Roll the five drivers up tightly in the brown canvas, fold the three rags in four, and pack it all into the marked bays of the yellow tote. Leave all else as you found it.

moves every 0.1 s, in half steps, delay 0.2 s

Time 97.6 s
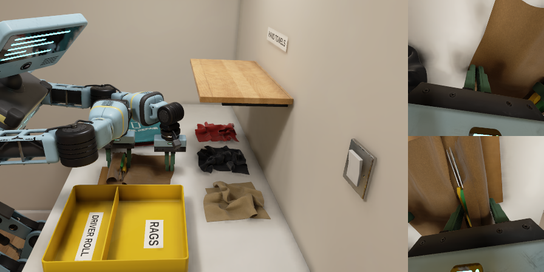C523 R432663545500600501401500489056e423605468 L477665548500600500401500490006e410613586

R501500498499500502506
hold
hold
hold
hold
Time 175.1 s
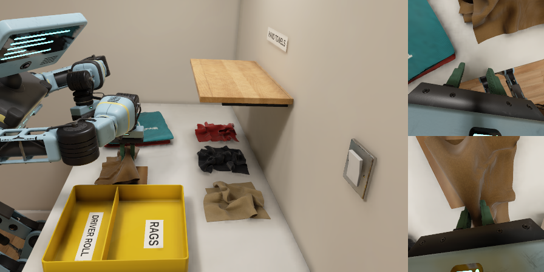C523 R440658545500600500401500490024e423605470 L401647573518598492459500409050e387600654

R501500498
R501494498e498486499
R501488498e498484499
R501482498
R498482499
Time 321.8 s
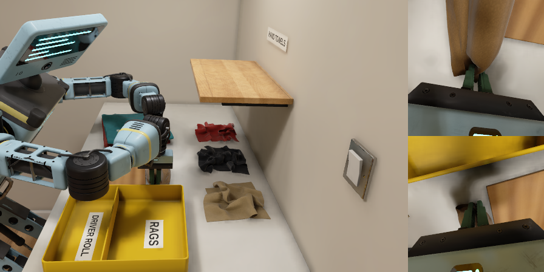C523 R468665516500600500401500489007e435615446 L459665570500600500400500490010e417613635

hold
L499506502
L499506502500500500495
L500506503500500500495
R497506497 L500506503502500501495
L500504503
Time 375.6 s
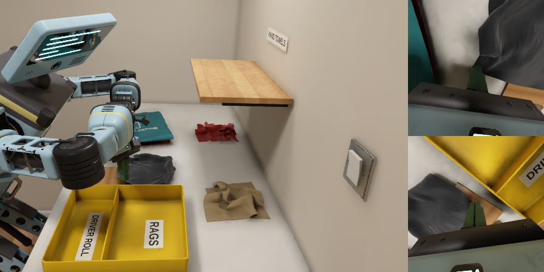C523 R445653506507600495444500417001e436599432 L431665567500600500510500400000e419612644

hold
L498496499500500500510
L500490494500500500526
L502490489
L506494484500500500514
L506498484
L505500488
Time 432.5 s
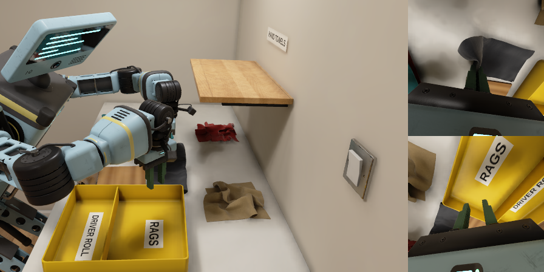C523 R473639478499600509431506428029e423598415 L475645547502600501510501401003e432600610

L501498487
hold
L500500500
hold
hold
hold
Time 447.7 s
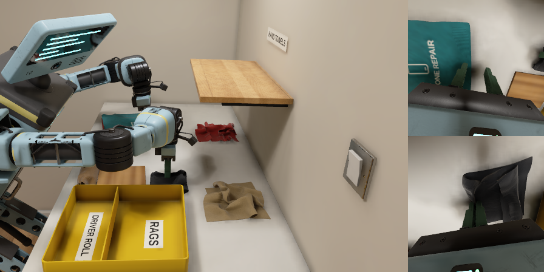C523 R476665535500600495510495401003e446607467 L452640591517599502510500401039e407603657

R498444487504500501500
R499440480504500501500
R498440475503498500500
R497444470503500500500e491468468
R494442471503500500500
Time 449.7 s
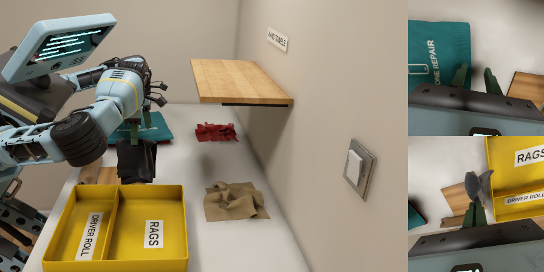C523 R452623510500600500511500401003e435587437 L452640591517599502510500401039e407603657

hold
hold
hold
hold
hold
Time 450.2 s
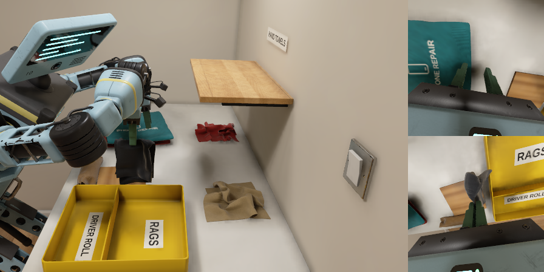C523 R452623510500600500511500401003e435587437 L452640591517599502510500401039e408603657

hold
hold
hold
hold
hold
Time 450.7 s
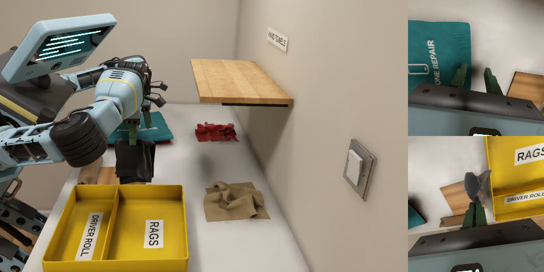C523 R452623510500600500511500401003e435587437 L452640591517599502510500401039e408603657

hold
hold
hold
hold
hold
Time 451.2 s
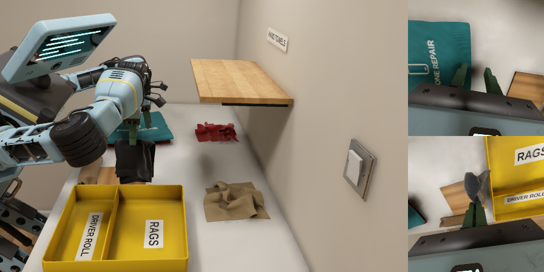C523 R452623510500600500511500401003e435587437 L452640591517599502510500401039e408603657

hold
hold
hold
hold
hold
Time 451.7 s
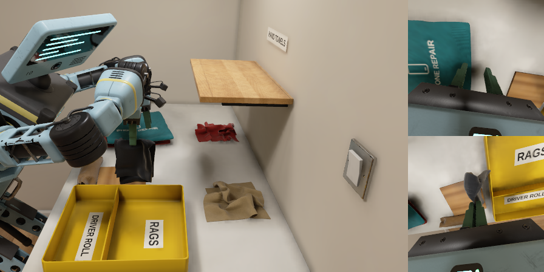C523 R452623510500600500511500401003e435587437 L452640591517599502510500401039e408603657

R488502492
R473506485
R459512483
R455518484
R464524490
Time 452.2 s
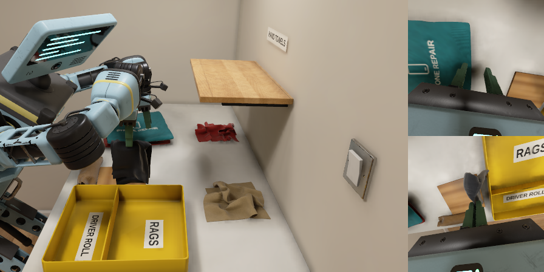C523 R448624508500600500511500401003e434587435 L452640591517599502510500401039e408603657

R473528498
R482534511e505506507
R489540525e511506515
R492544533
R492544536
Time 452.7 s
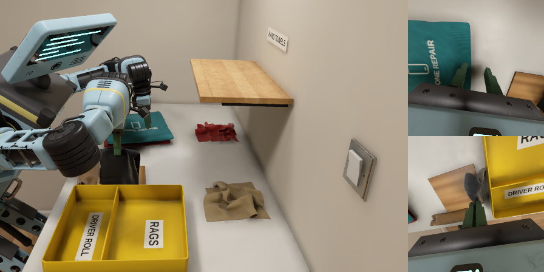C523 R440631508500600500511500401003e433590431 L452640591517599502510500401039e408603657

R494542534
R494542534500500500500
R497540534
R497538534
R498540533
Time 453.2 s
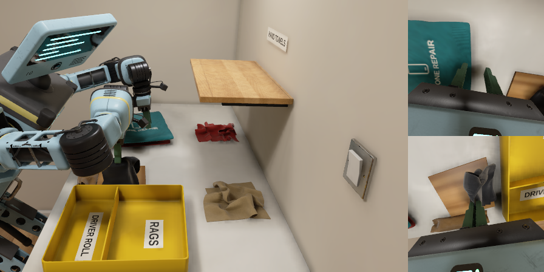C523 R438643517500600500511500401003e438594439 L452640591517599502510500401039e408603657

R497540534
R497538534e512508537
R497536534e512512535
R497536537e512514537
R497538537e512518535
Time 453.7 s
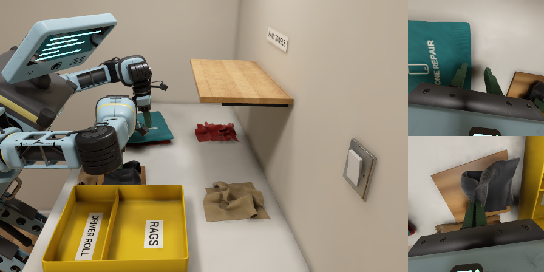C523 R437654526500600500511500401003e442598449 L452640591517599502510500401039e408603657

R498528530
R497520521
R498510511
R500504503
hold
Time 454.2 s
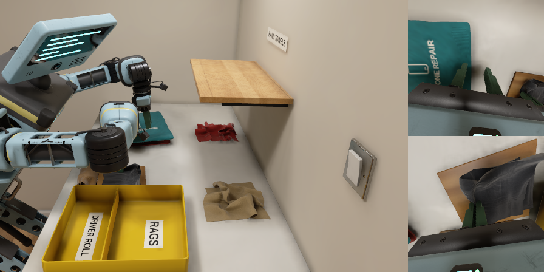C523 R436661534500600500511500401003e445602457 L452640591517599502510500401039e408603657

hold
R500500503500502500506
R499500507500502500515
R499500510
R501500508500500500509
R501500508
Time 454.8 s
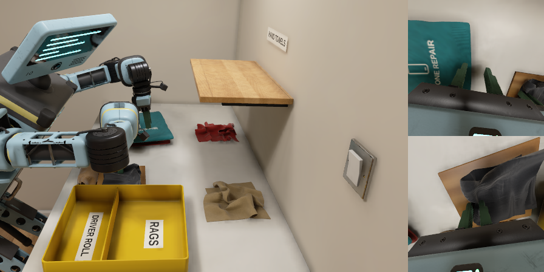C523 R436661535500600500510500400018e445602458 L452640591517599502510500401039e408603657

R499500510500500500509
R498500511
R499500510
hold
hold
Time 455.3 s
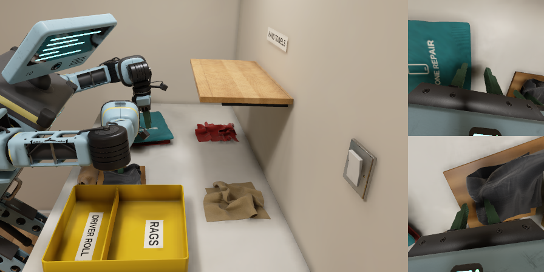C523 R436661538500600500510500400036e445602461 L452640591517599502510500401039e408603657

R500500500
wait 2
R500488500
R500474500
R501462498
R505454497500500497500
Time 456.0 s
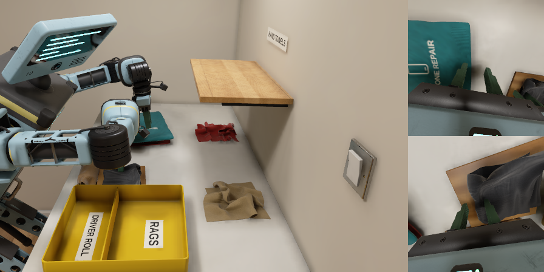C523 R436660538500600500510500400036e446602462 L452640591517599502510500401039e408603657

R511452496500500494500
R520454499501500493500
R530458499501500493500e493468496
R538462499501498490500e493470496
R537470500
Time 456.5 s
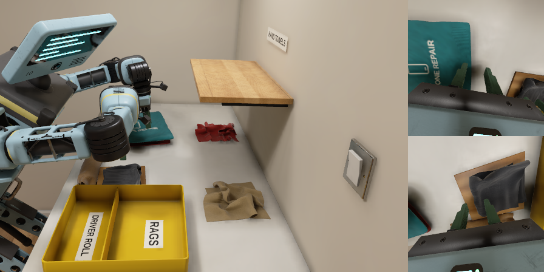C523 R439648538504600501510500400036e444596461 L452640591517599502510500401039e408603657

R527480500501500496500
R516490500
hold
hold
hold
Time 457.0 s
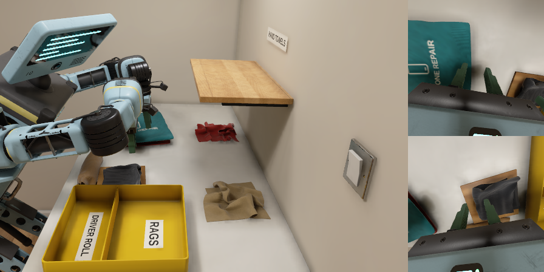C523 R446642538509600501510500401036e443592460 L452640591517599502510500401039e408603657

hold
R519500503500500494500 L514500496501500498500
R542500507501500490503 L529500494502500494503
R566500513501500487500 L546504493501500490500
R582502516502500483500 L558506492501500487500
R589504517502500480500e501498517 L566508491502500486500e517500480
R589506514502500480503e501498514 L568508493500500484500e515500483
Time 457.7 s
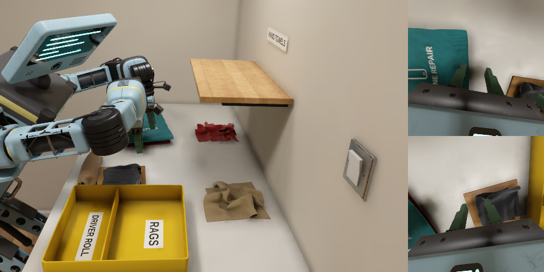C523 R455642539515599502510500401039e444592462 L458640590521598502511500401042e410603655

R589504514502500480500e503502518 L568510493500502484500e516504482
R587506513502500480500e504508522 L568514496502500486500
R586512511502500483500e504512520 L571516495502500489500
R586520511502500489500e506518527 L572520497501500490500
R584526510502500489500e506520527 L572524497501500490500
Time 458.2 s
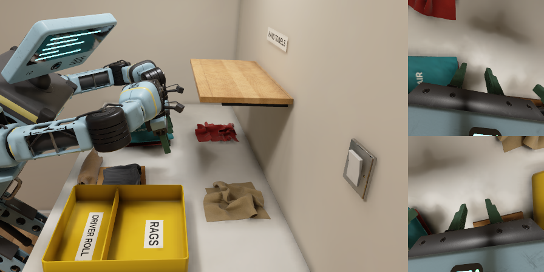C523 R478643544532595503510499401042e444593467 L476643589533594504510500401042e415604649

R581530510502500489500 L569528497501500490500
R566528507502500491500 L558526498499500492500
R547520504501500493500 L543520500500500494500
R524512503 L523510501
hold
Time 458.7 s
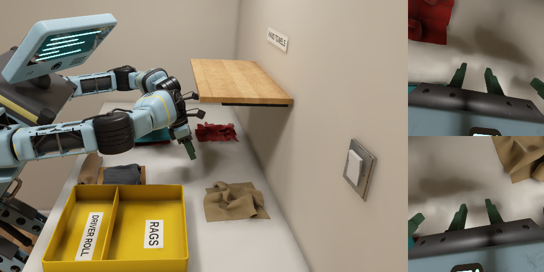C523 R500649547541591504510500401042e445598474 L495650588541591505510500401042e420608642

hold
hold
R501502498500500503500 L500506494499500504500
R501506498500500506500 L499510492499500510500
R501512498501500508500 L499516486498500517500
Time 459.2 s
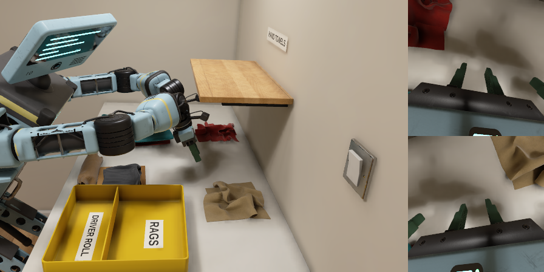C523 R503651547542590504510500401042e446600475 L498651588542591505510500401042e421609641

R501516496499500510500 L499520483499500523500
R502516494499500513500 L499524483497500524500
R502514494499500513500 L499522486497500524500
R500512497499500510500 L499516489498500520500
R501510498499500507500 L499510489499500513500
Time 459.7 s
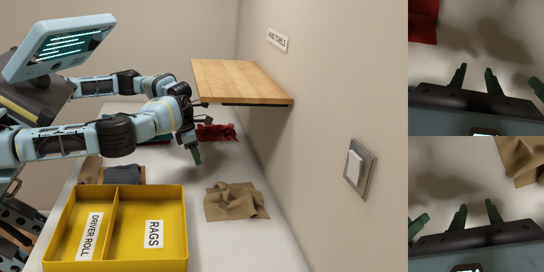C523 R503654546535594504510500401042e446602477 L498656585526596503510500401042e425610634

L498506493499500507500
hold
L500500500
hold
hold
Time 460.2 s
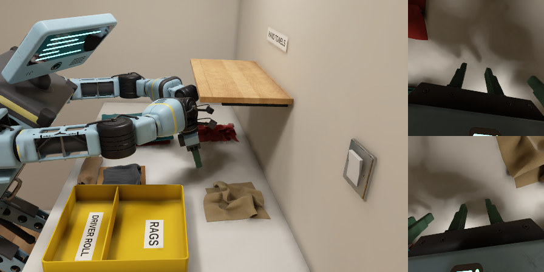C523 R503656545529596503510500401042e446604479 L497658583515599501510500401042e428611628

B500502500
B500506500
B500512500
B500516500
B500520500
B499524500
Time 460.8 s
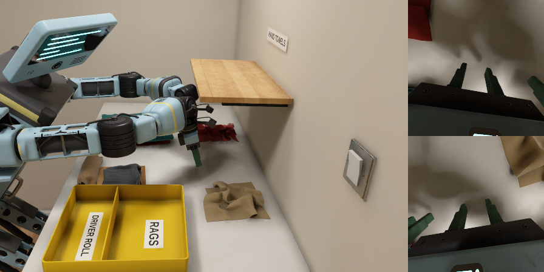C523 R503656549529596503510500401042e446604481 L497658586515599502510500401042e427611631

B499528500
B500530500
B500533501
B500535501
B500536500
